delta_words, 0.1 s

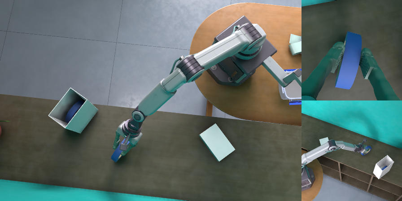R -119 1087 34, -39 76 -52, -80 0 60, 24. Camera 1200, 0 98 20, 100 0 0

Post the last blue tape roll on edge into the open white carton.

R right 0 close 7
